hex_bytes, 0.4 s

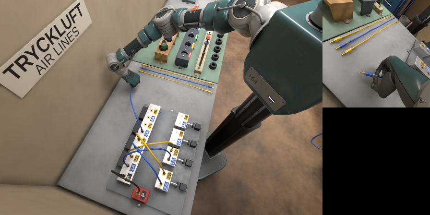R -170 784 601, -22 97 13, 97 23 -7, 0, tips 18 36 107, 19 52 109, 6 45 64, -10 42 57, -22 41 52. Base. Camera 821, 1 88 48, 100 -2 0

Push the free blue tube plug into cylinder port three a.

76190D59C7AA6C597BFFF80D84B7CB80E7C67D28008067F28028097F3800800800800800800
